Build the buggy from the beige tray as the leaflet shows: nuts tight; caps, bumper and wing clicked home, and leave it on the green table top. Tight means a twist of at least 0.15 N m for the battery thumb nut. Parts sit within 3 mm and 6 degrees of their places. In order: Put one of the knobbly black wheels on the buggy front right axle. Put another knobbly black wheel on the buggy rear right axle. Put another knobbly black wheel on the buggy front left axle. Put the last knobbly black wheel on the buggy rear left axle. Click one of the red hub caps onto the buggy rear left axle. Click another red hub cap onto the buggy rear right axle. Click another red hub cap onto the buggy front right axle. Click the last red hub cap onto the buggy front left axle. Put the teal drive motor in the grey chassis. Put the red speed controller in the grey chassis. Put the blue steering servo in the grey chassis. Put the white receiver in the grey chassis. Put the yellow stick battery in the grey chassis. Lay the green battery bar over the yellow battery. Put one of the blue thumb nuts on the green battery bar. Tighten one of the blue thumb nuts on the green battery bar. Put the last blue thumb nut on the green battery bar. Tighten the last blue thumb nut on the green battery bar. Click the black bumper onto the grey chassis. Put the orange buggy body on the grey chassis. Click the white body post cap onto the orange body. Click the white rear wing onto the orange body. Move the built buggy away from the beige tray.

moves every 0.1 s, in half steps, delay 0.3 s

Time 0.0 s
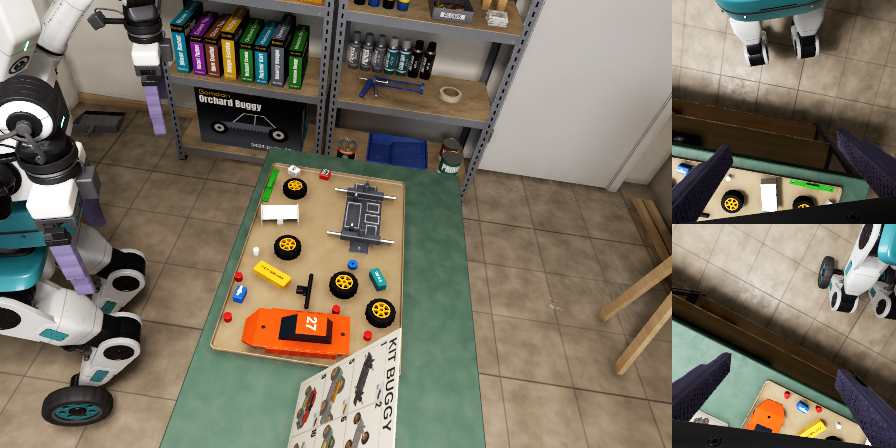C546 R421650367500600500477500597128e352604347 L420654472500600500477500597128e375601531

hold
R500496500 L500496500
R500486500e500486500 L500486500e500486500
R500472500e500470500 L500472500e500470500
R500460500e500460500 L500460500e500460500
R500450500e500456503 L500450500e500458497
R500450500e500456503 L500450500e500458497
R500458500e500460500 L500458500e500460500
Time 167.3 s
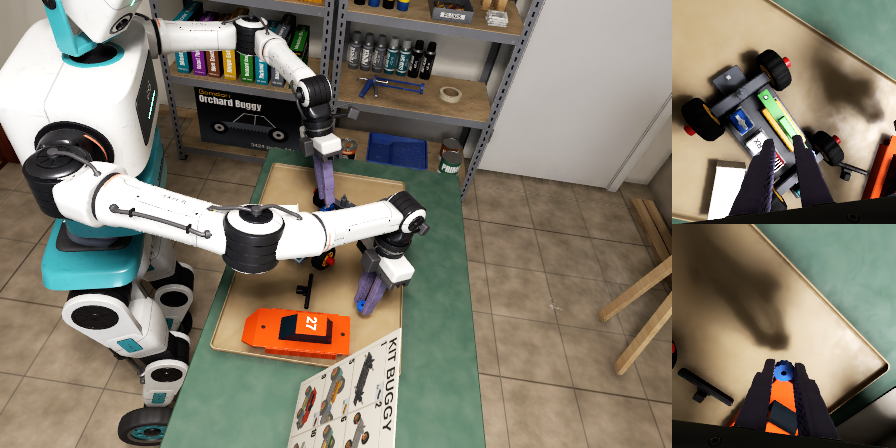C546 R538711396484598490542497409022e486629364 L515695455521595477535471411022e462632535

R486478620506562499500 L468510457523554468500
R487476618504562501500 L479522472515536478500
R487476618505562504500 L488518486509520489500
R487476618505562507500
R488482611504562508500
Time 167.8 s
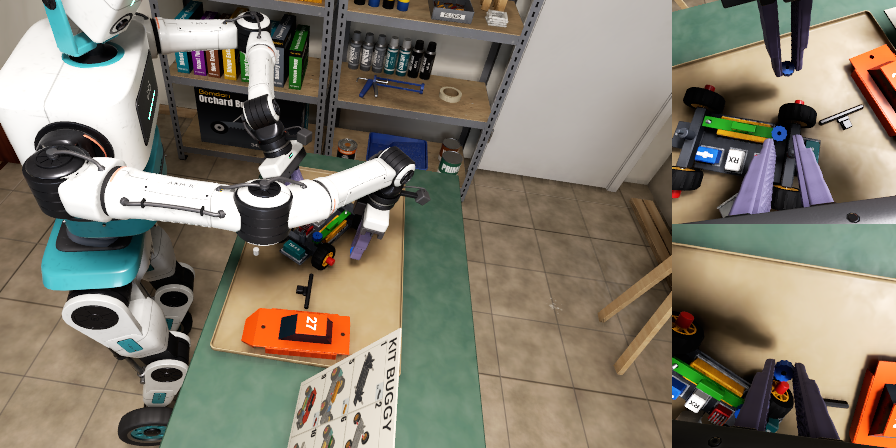C546 R534704429484599504484501401022e488628378 L505696440543588479464495407022e464628529

R488494601504558508500
R492520571505546507500
R496542533503530505500
R500534510502516504500
R500514503
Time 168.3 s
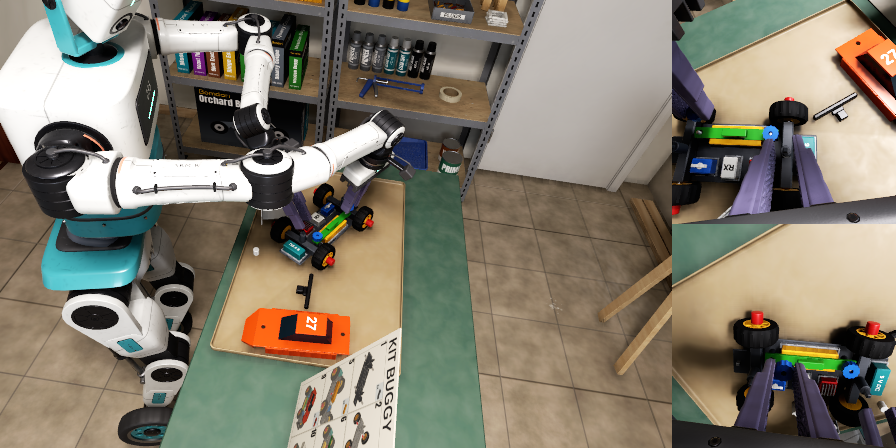C546 R530699460484597516432501427022e487627396 L503698438545587478456500410022e465629527

hold
hold
R501506498 L500526500
R503514497 L500550500e500526497
R501520498 L499552502e500522497
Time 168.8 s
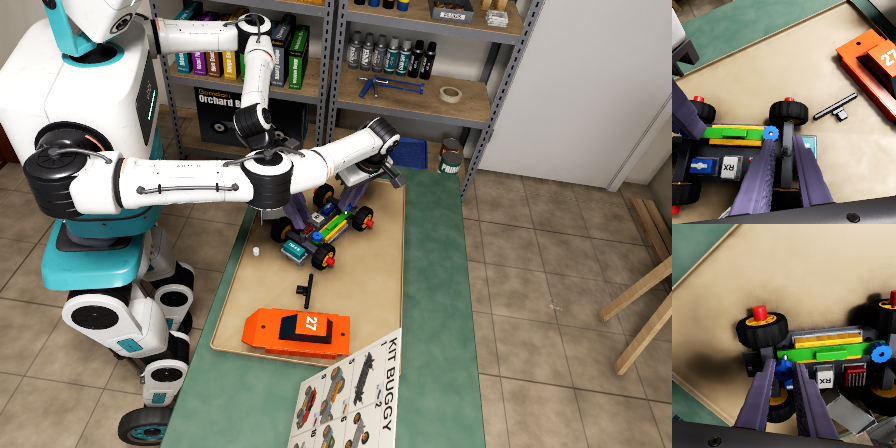C546 R529706465484597520422500438022e487631399 L503698439545587478456500410022e465629527

R500520500 L500540500
R500512500 L500524500
R500502500500500497500 L500508500
R500502500
L500500500500500500478
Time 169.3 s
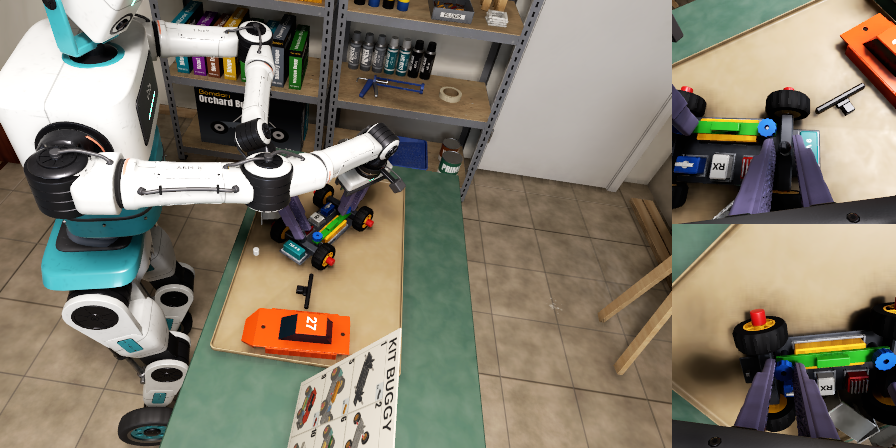C546 R530709464483597520422500437022e487633400 L503708439545587478456500410022e465634526

hold
hold
hold
hold
hold
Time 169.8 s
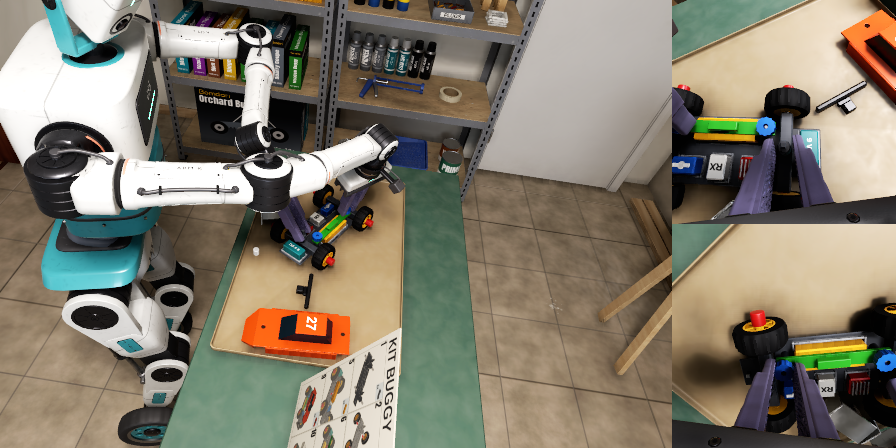C546 R530709464484597520422500437022e487633399 L503709438545587478456500410018e465635526

R500502500500500500510
hold
hold
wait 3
R501486498501492498500
R501464498502480494500
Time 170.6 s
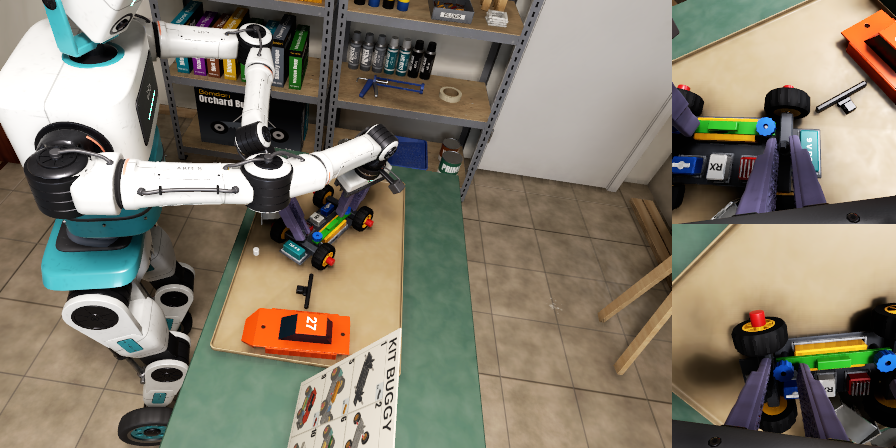C546 R529710464484597520422500437032e487634399 L503709438545587478456500410015e465635526

R502460501504456488497
R500474500508428483500
R500488500509410482500
R501492498509404479500
R500492500509402479500
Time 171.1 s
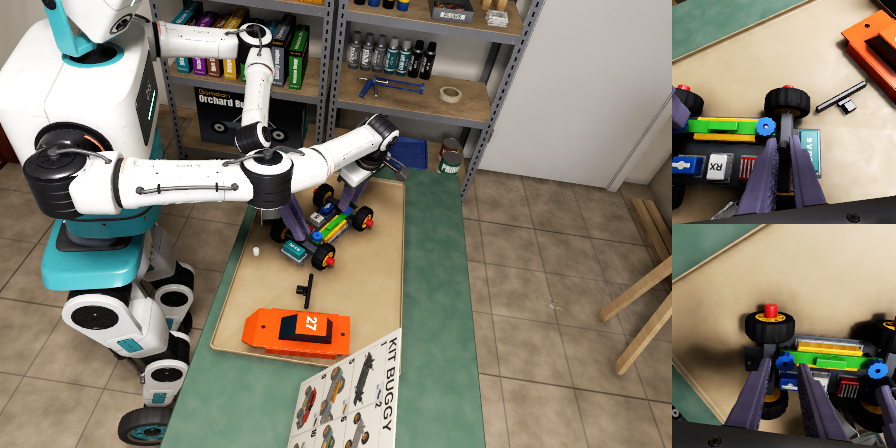C546 R530703464485597519441507420032e487630398 L503709438545587478456500410015e465635526

R499492502508402481500
R499494502508400481500
R499494502507400482500
R500494500507400482500
R499492502505400484500e501490506
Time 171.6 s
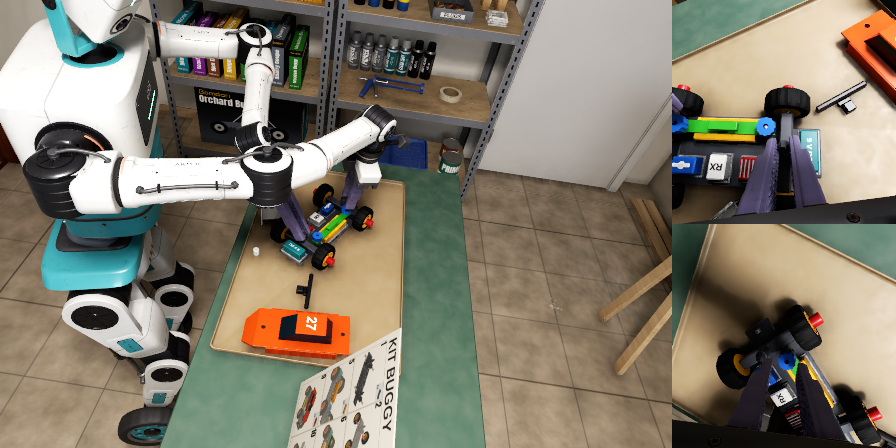C546 R530701464488598515530518406029e487629399 L503709439545587478456500410015e465635526

R499492502504400485500e499486504
R497492503504400485500
R499494502503400487500
R500494500503400487500
R499494502502398488500
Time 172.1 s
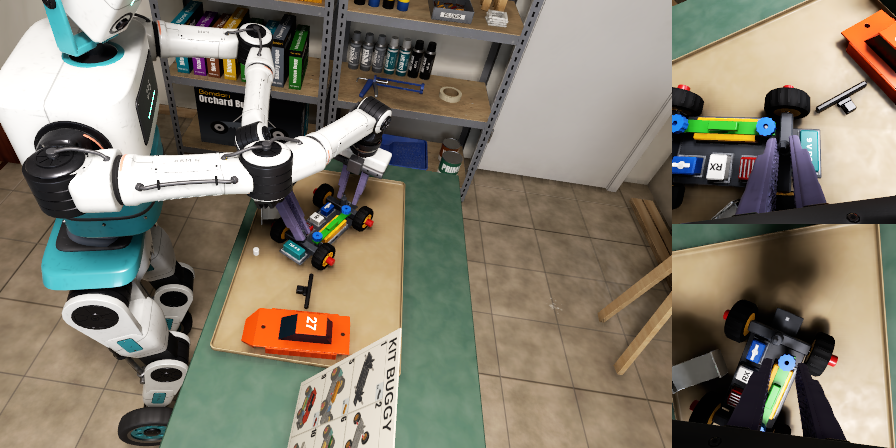C546 R529699465492599510598509482029e487627400 L503709439545587478456500410015e465635526

R500498500500398490500
R500502500500400490500
R501506498499400492500
R501508498499398492500
R500510500498398493500
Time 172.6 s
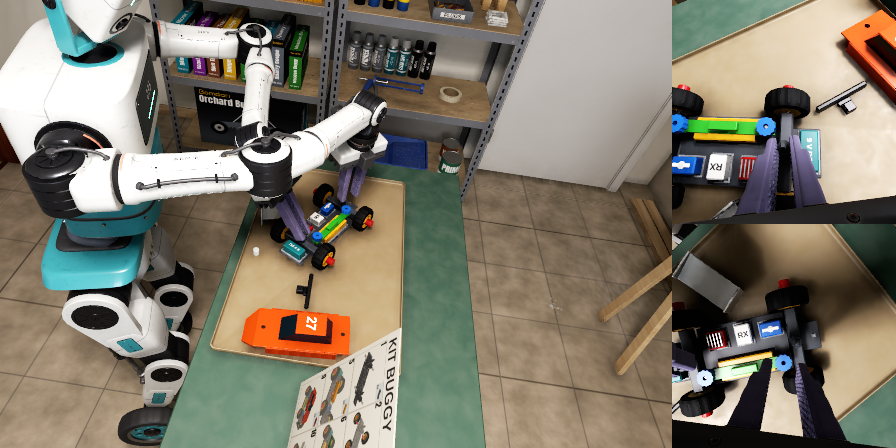C546 R529698465496600506571499570029e486626401 L503709439545587478456500410015e465635526

R501510498498400493500
R501510498497402495500
R500516497495416496500
R501530498497438497500
R501530498498464499500
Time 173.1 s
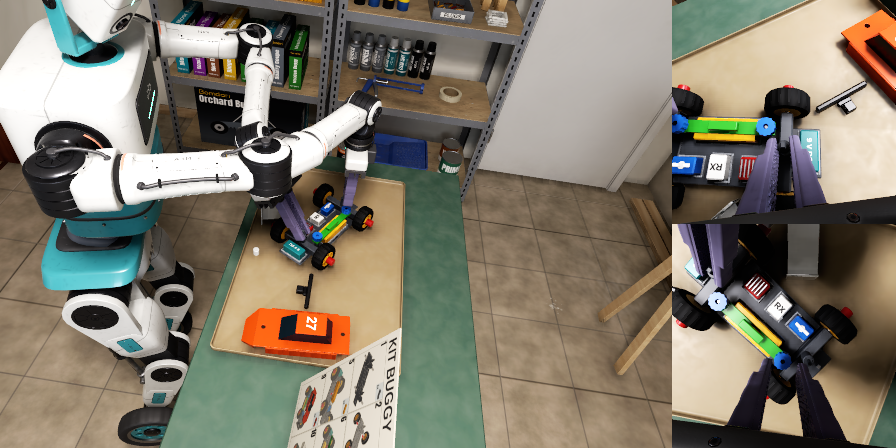C546 R530700464499600502492498600029e486627402 L503709439545587478456500410015e465635526

R500514500500486500500
hold
hold
R500514500
R500526500
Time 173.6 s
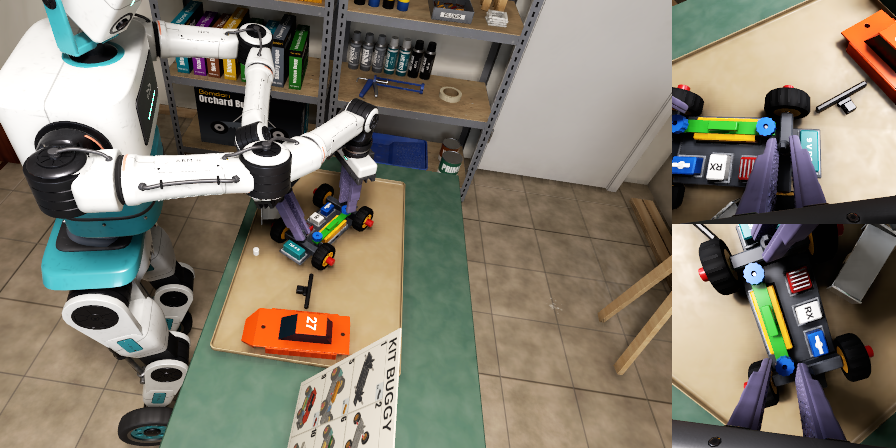C546 R530705464500600500453500588029e486630404 L503709439545587478456500410015e465635526

R500524500
R500516500
hold
hold
R500500500500500500490
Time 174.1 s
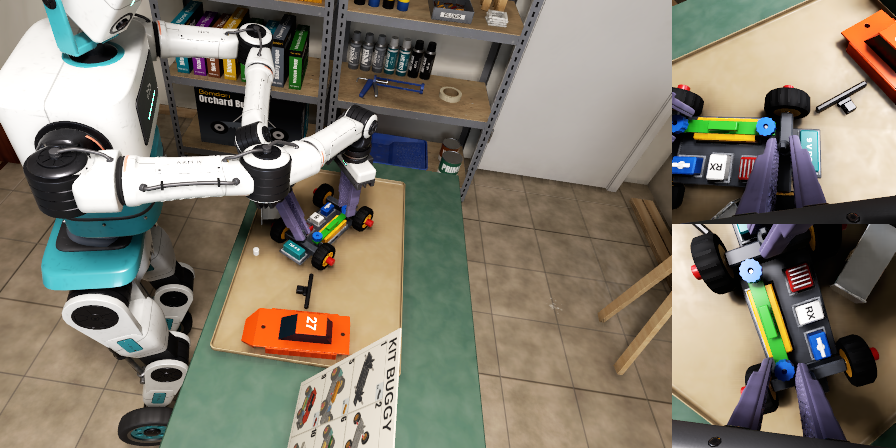C546 R530710464500600500454500589029e486632404 L503709439545587478456500410015e465635526

hold
hold
hold
hold
hold
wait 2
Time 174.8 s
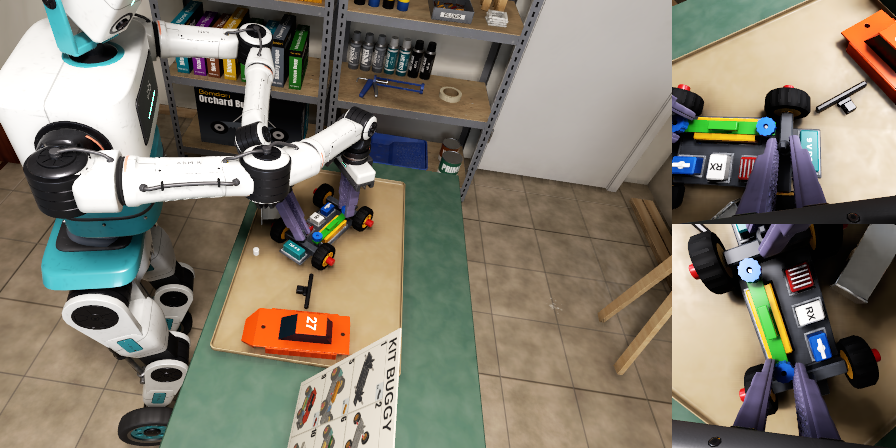C546 R530711464500600500454500589023e486633404 L503709438545587478456500410015e465635526

R500500500501550498500
R500500500501600498500
R500500500500616500500
R500500500500618500500
R500500500500618500500
R500500500502618501500
R500500500500618500500
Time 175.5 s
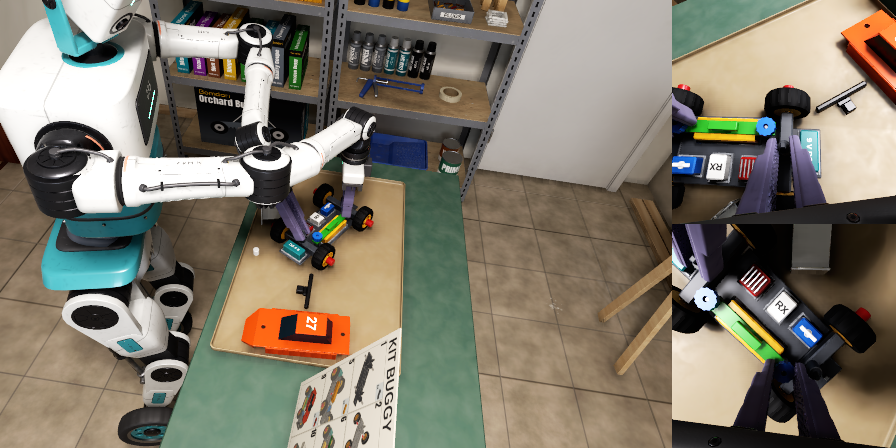C546 R530711464500600500511500599023e486633404 L503709438545587478456500410015e465635526

R500498500500618500500
R500498500501618498500
R500498500501618498500
R500498500500618500500
R500500500500618500500
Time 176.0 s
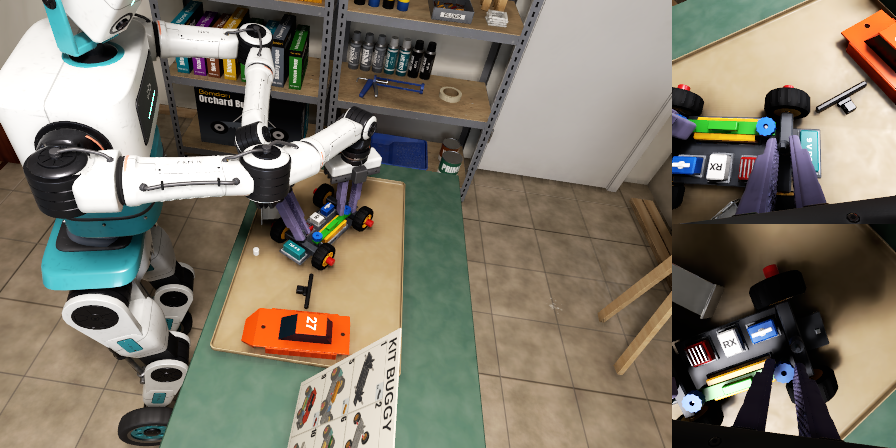C546 R530711464500600500598500522023e486632404 L503709438545587478456500410015e465635526

R500500500501616498500
R500498500501616498500
R500498500500618500500
R500498500500618500500
R500498500500618500500e498488499
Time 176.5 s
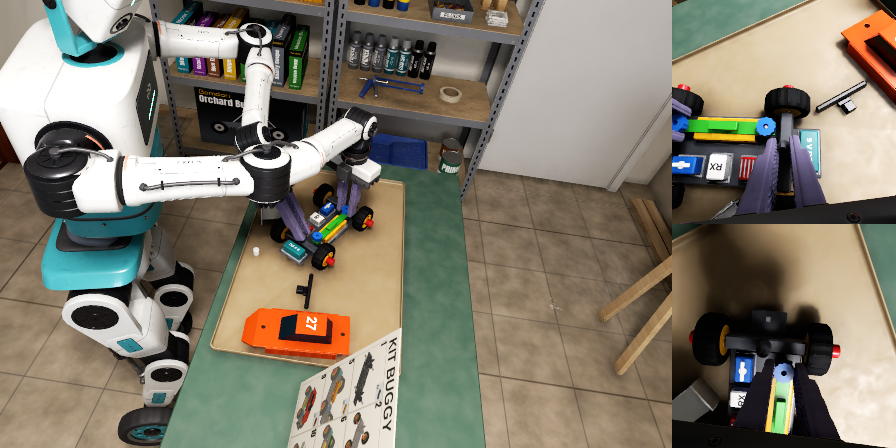C546 R530711464500600500571500429023e486632404 L503709438545587478456500410015e465635526

R500498500500618500500
R500498500500618500500
R500498500500618500500
R500498500500618500500
R500498500500618500500
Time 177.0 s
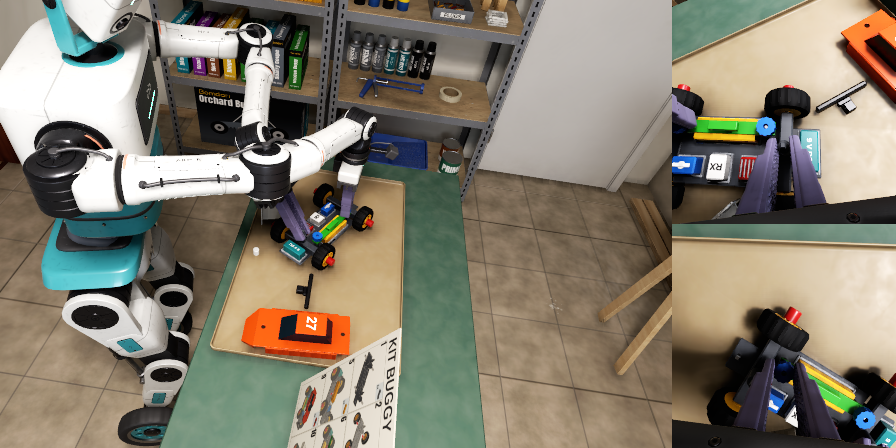C546 R530711464500600500467500406023e486631404 L503709439545587478456500410015e465634526

R500498500500618500500
R500498500501610498510
R500498500500568500504
R500498500500524500500
R500500500
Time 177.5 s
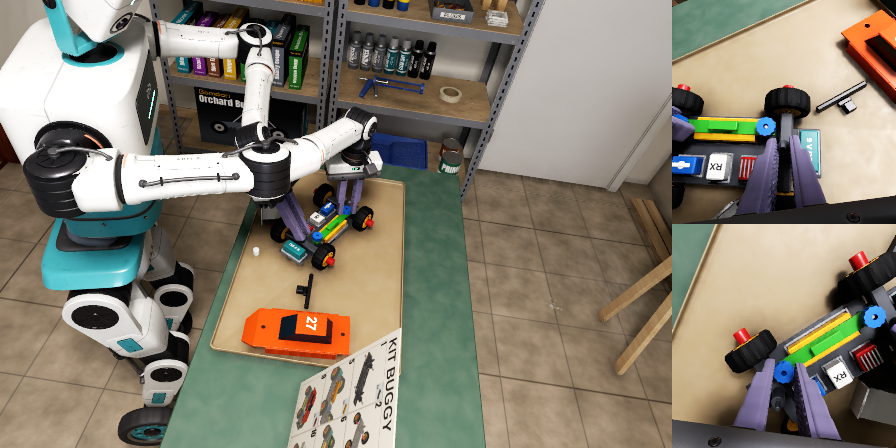C546 R530711464500600500400500499023e486630404 L503709439545587478456500410015e465635526

hold
hold
hold
hold
hold
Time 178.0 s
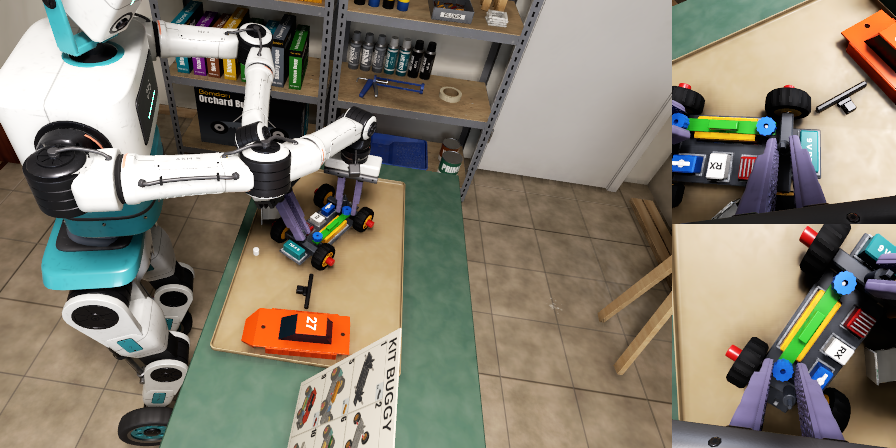C546 R530710464501600500402500519027e486630404 L503709439545587478456500410015e465635526

R500500500500450500500
R500500500500400500500
R500500500500384500500
R500500500498382499500
R500500500498382499500
R500500500500382500500
R500500500500382500500
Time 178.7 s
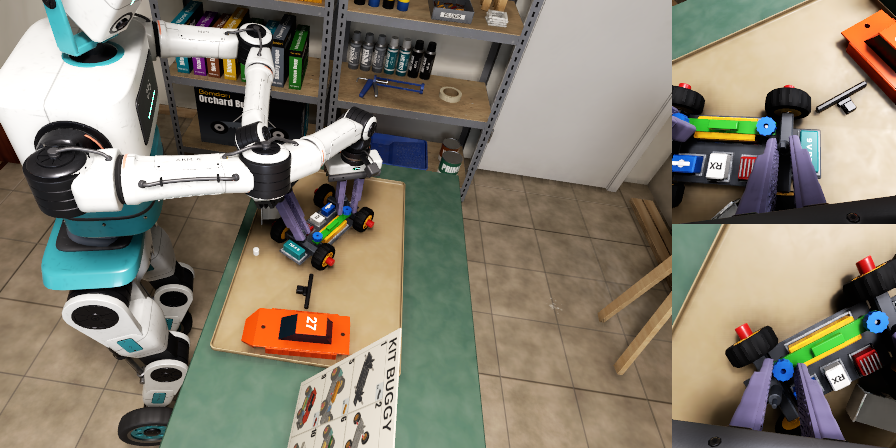C546 R530710464500600500408500461027e486631404 L503709438545587478456500410015e465635526

R500500500500382500500
R499500502500382500500
R500500500498382499500
R500500500498384499500
R500500500500384500500
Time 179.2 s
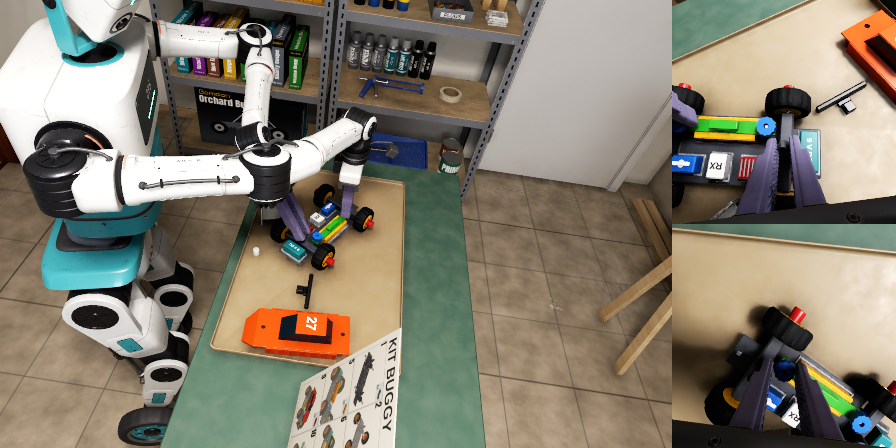C546 R530710464500600500495500400027e486631404 L503709438545587478456500410015e465635526

R499500502499382502500
R500500500500382500500
R500500500500382500500
R500500500500382500500
R500500500500382500500
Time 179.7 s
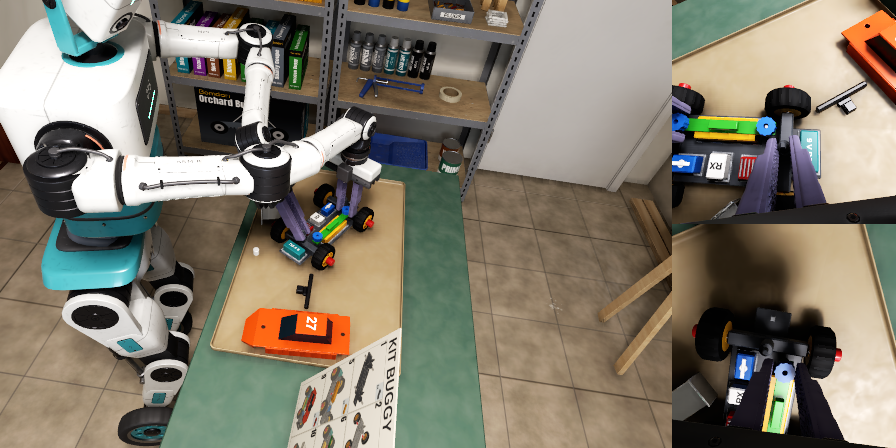C546 R530710464500600500593500462027e486632404 L503709438545587478456500410015e465635526

R500500500500382500500
R500500500500382500500
R500500500498382499500
R500500500498384499500
R500500500499384502500
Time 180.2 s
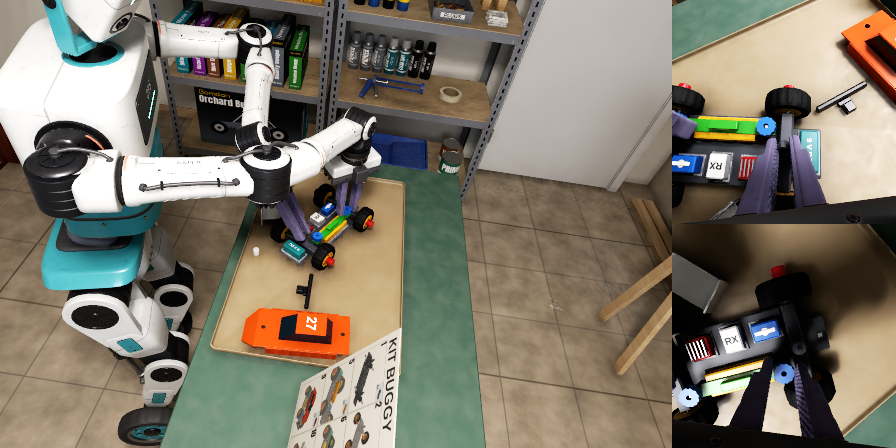C546 R530710464500600501574499567027e486632404 L503709438545587478456500410015e465635526

R497500500499382502500
R500500500500390500492
R501500498500432500500
R500500500500476500500
hold
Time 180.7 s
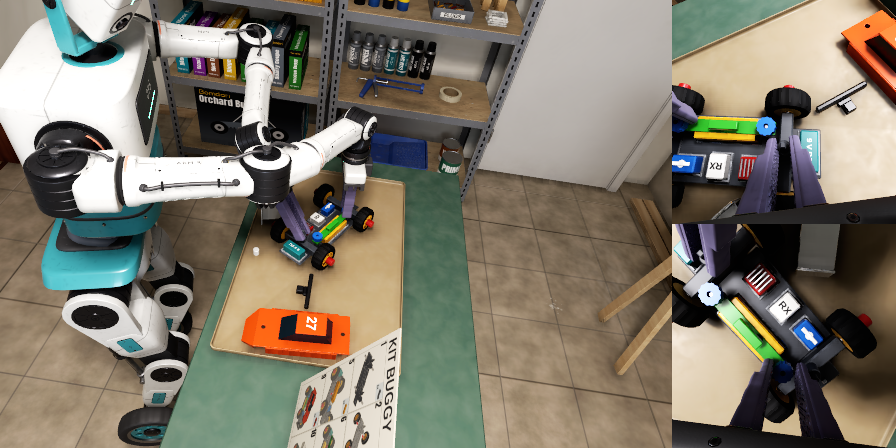C546 R529710464500600500483500599027e486633404 L503709439545587478456500410015e465635526

hold
hold
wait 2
R499500502500550500500
R499500502500600500500
R500500500500616500500
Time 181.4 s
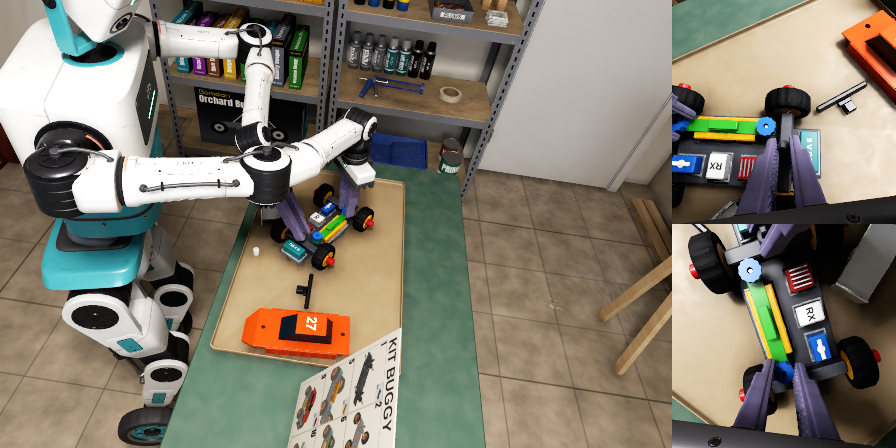C546 R530711464500600500454500589023e486633404 L503709439545587478456500410015e465635526

R500498500500618500500
R500498500500618500500
R500498500500618500500
R500498500500618500500
R500498500500618500500
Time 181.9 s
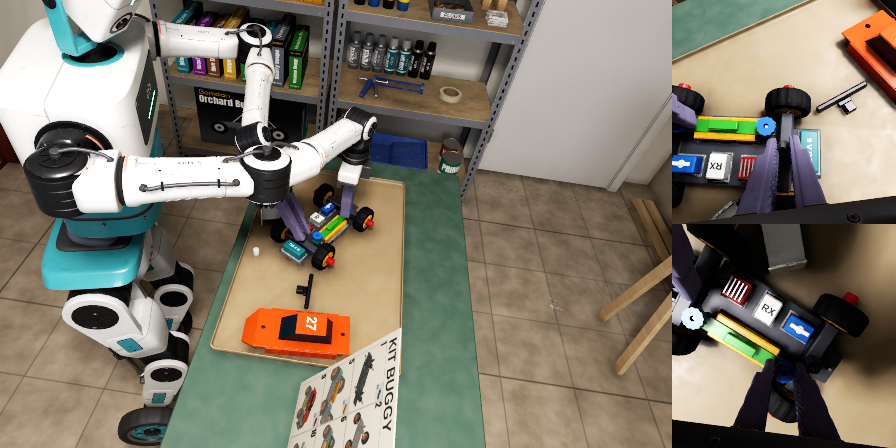C546 R530711464500600500534500594023e486633404 L503709439545587478456500410015e465635526

R500498500500618500500
R500498500500618500500
R500498500500616500500
R497498500500616500500
R497498500500618500500
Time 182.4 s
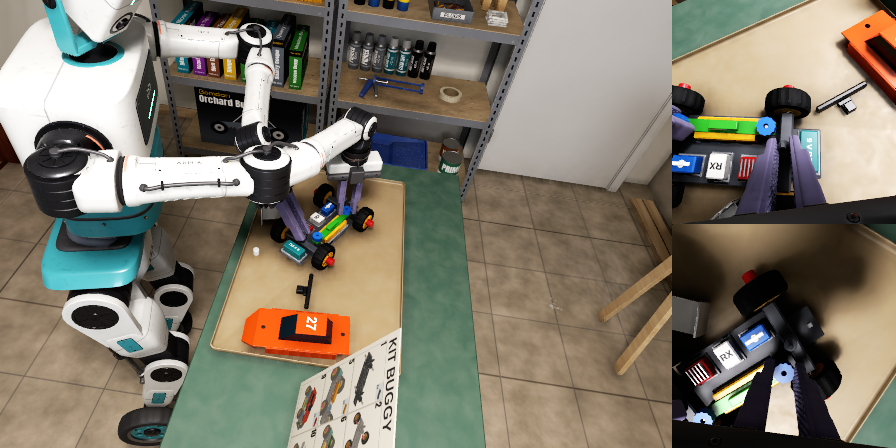C546 R530711464500600500599500511023e486633404 L503709439545587478456500410015e465635526

R498498499500618500500e502492501
R500500500500618500500
R499498502500618500500
R497498500500618500500
R497498500500618500500
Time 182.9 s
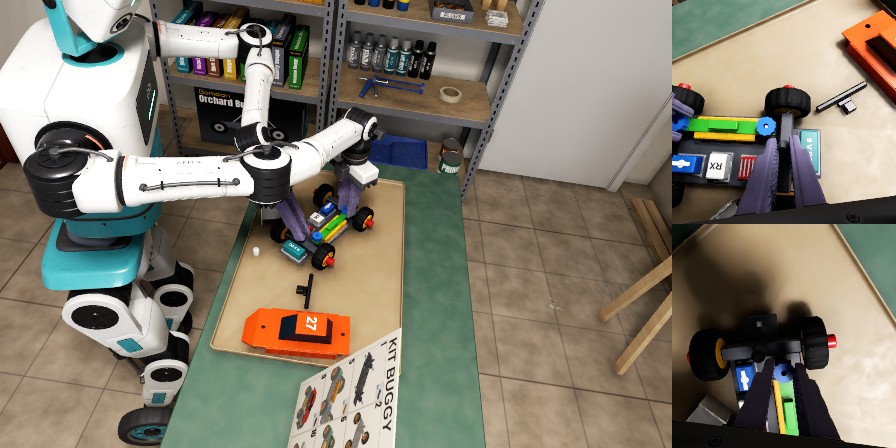C546 R530711464500600500553500415023e486632404 L503709438545587478456500410015e465635526

R497498500500618500500
R499498502500618500500
R499498502500618500500
R499498502502618501500
R500498500502618501500
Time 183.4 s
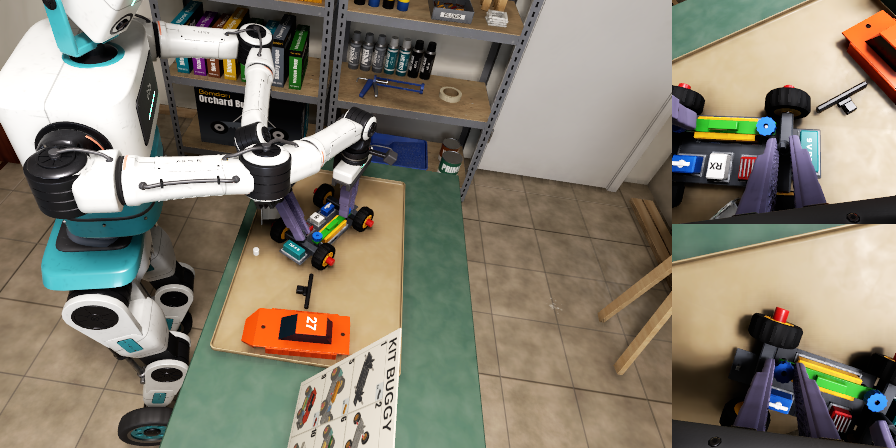C546 R530711464501600500447500415023e486631404 L503709439545587479457500410015e465635526

R500498500500608500510 L498500499
R500498500500568500504
hold
hold
R501500498500500500500
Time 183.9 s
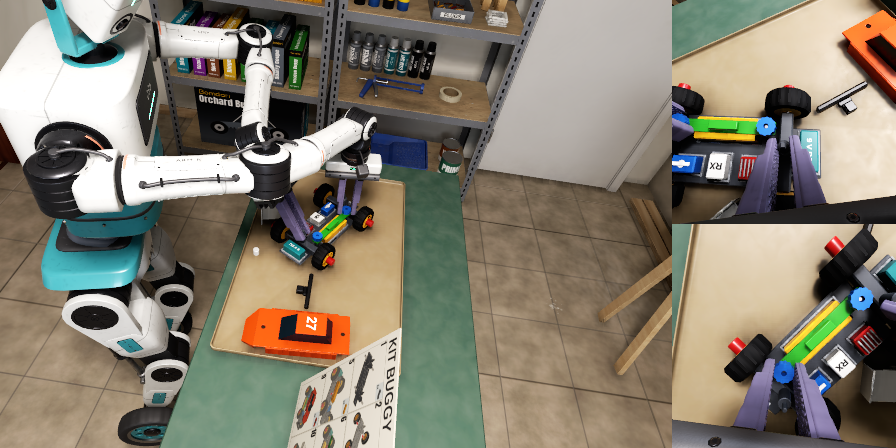C546 R530711464500600500400500509023e486631404 L503709439545587479457500410015e465635526

hold
hold
hold
hold
R500500500500450500500
R500500500500400500500
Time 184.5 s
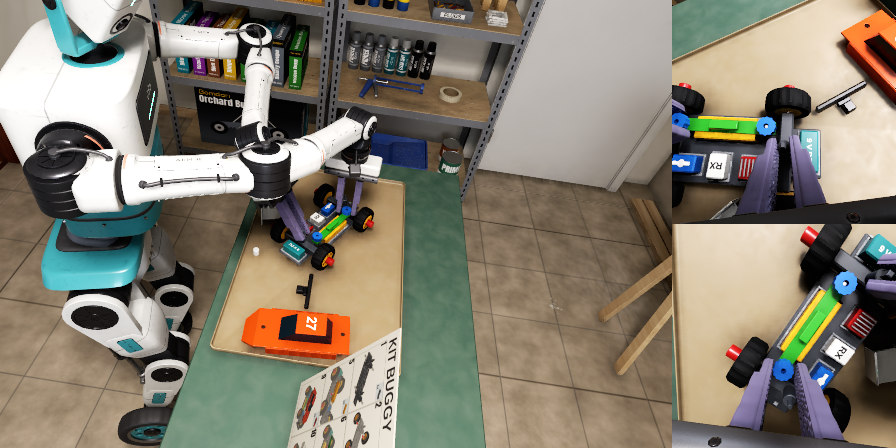C546 R530710464500600500402500519027e486631404 L503709438545587478456500410015e465635526

R500500500500384500500
R500500500500382500500
R500500500500382500500
R499500502500382500500
R499500502500382500500
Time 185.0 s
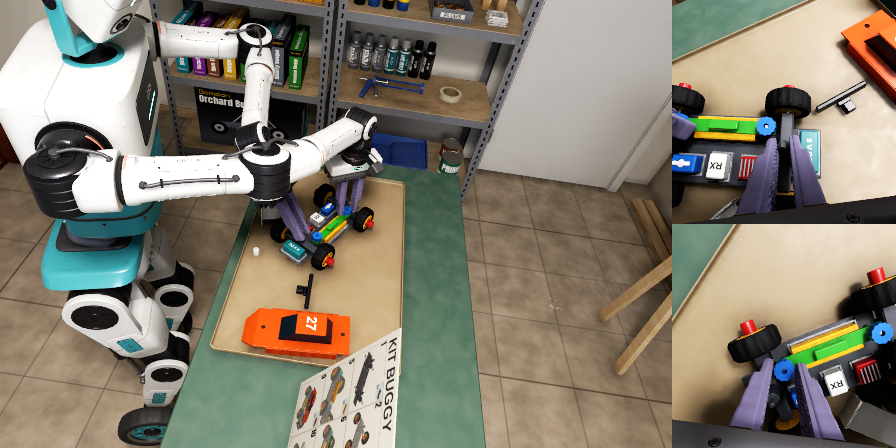C546 R530710464500600500413500451027e486631404 L503709438545587478456500410015e465635526

R500500500501382498500
R497500500500382500500
R500500500498382499500
R500500500500382500500
R500500500500384500500
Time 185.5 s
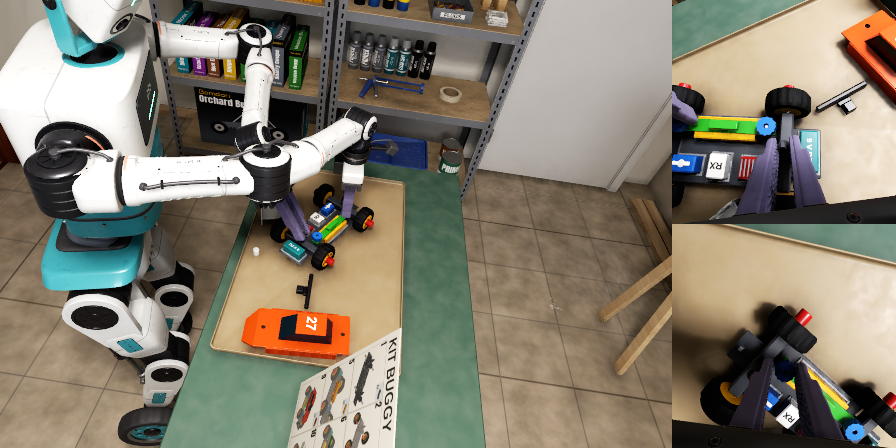C546 R530710464500600500507500400027e486632404 L503709439545587478456500410015e465635526

R499500502500384500500
R500500500500382500500
R500500500500382500500
R500500500500382500500
R500500500500382500500
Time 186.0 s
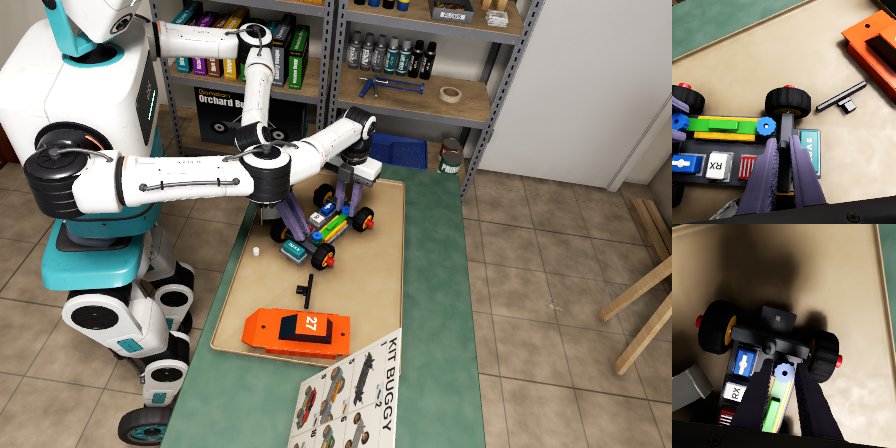C546 R530710464501600500593500462027e486632404 L503709439545587478456500410015e465635526

R500500500500382500500
R500500500498382499500
R500500500498382499500
R500500500499384502500
R500500500499384502500
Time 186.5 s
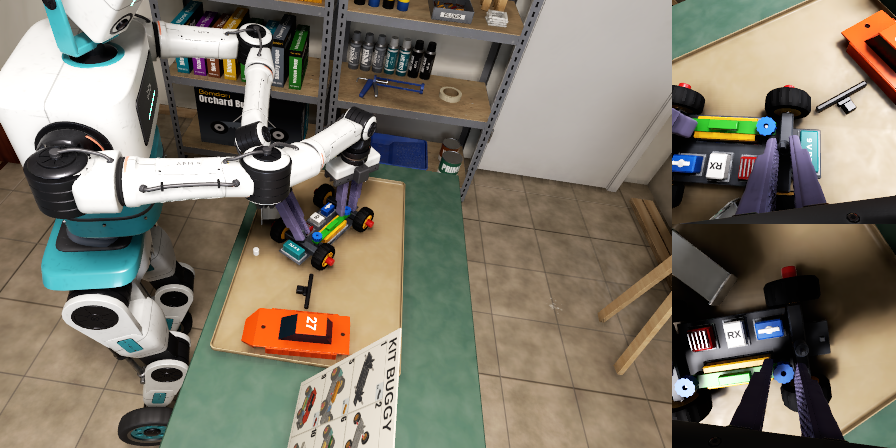C546 R530710464500600501574499567027e486633404 L503709439545587478456500410015e465635526

R500500500500382500500
R500500500500390500492
R500500500500432500500
R500500500498476499500
hold
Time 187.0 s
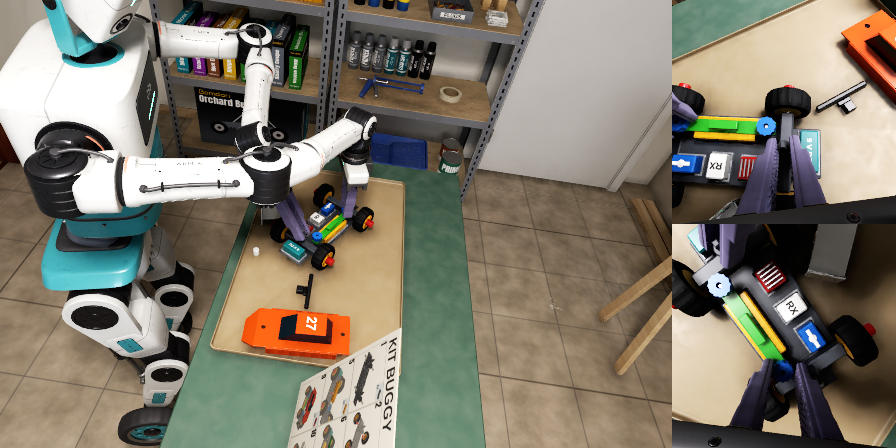C546 R530710464500600500473500596027e486633404 L503709439545587478456500410015e465635526

hold
hold
R500500500500550500500
R499500502500600500500
R499500502500616500500
R499500502501618498500
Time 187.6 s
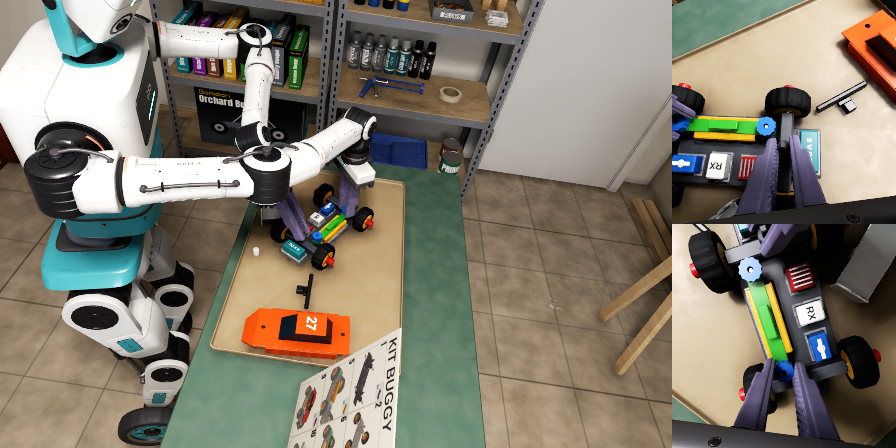C546 R530711464500600500454500589023e486633404 L503709439545587478456500410015e465635526

R499498502501618498500
R500498500502618501500
R500500500502618501500
R499500502503618500500e503494497
R499498502501618498500
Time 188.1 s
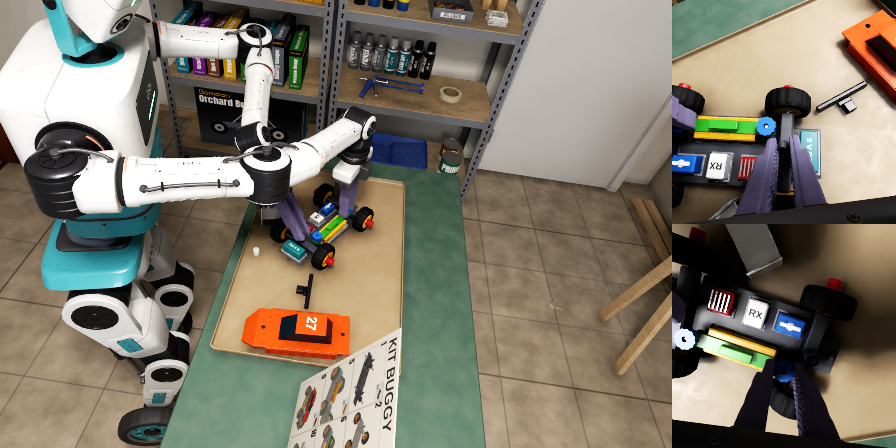C546 R530711464501600499563500578023e486633404 L503709439545587478456500410015e465635526

R500498500501616498500
R500500500500616500500
R500500500500618500500
R500498500500618500500
R500498500501618498500
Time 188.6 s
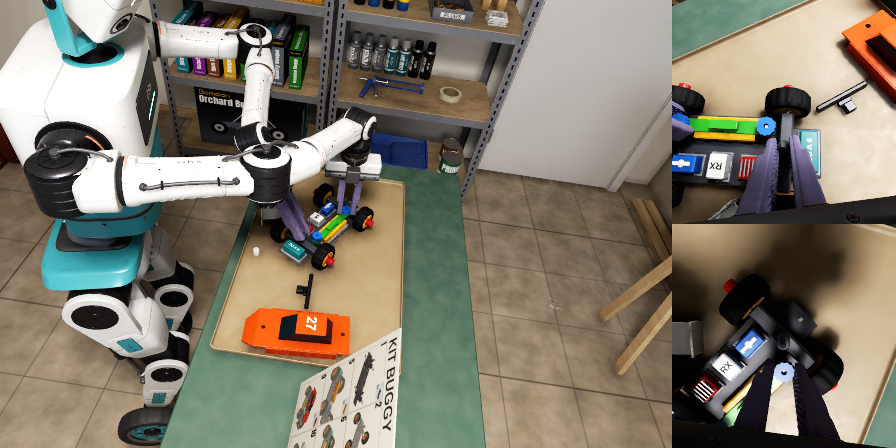C546 R530711464500600500598500478023e486632404 L503709439545587478456500410015e465635526

R500498500501618498500
R500498500500618500500
R500500500500618500500
R500498500500618500500
R500498500500618500500
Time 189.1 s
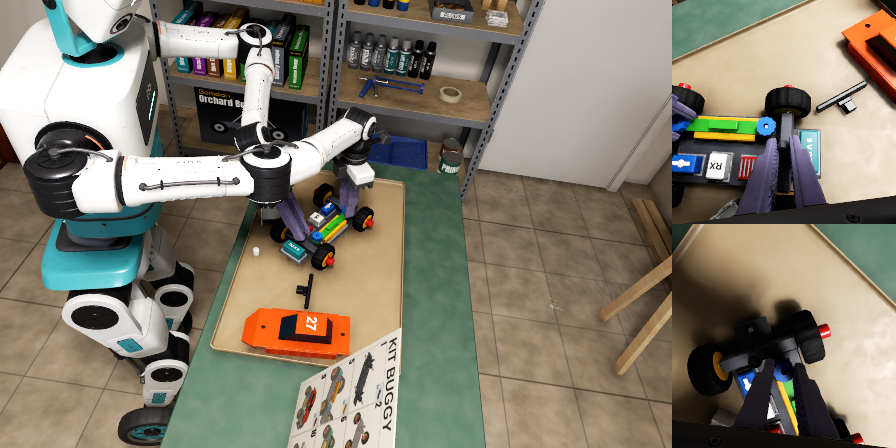C546 R530711464500600500533500406023e486632404 L503709439545587478456500410015e465635526

R500498500500618500500
R500498500500618500500
R499498502500618500500
R499498502500618500500
R500498500500610500510
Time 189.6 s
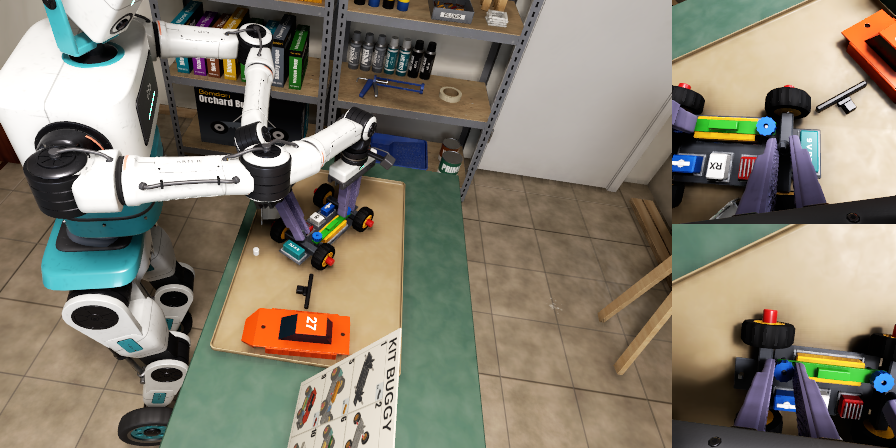C546 R530711464500600500422500437023e486632404 L503709439545587478456500410015e465635526

R500498500500570500504
hold
hold
hold
hold
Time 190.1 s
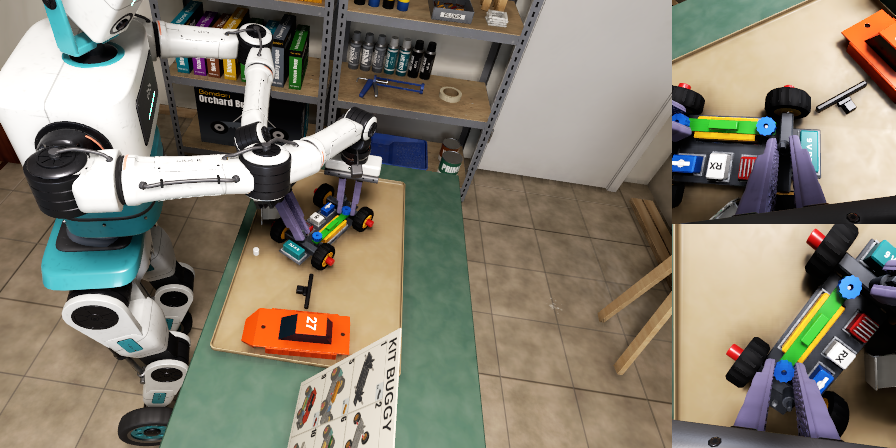C546 R530711464500600500402500518023e486631404 L503709439545587478456500410015e465635526

hold
hold
hold
R500500500500450500500
R500500500500402500500
R500500500500384500500
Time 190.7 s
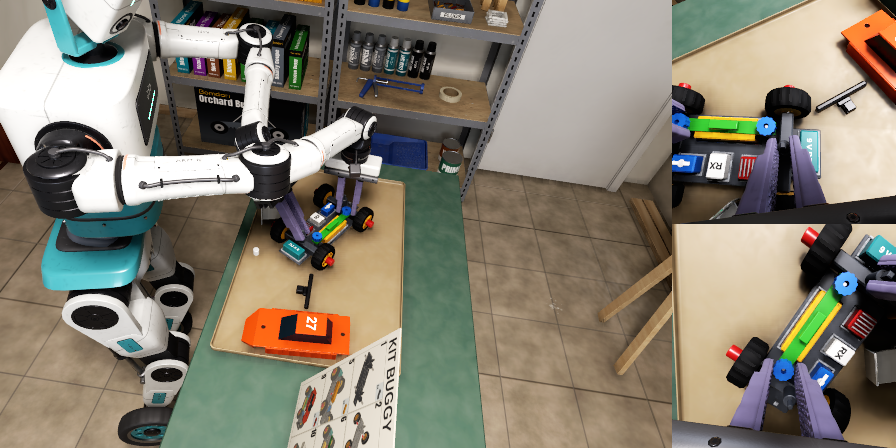C546 R530710464500600500402500519027e486631404 L503709439545587478456500410015e465635526

R500500500500382500500
R500500500500382500500
R500502500500382500500
R500502500500382500500
R500500500500384500500
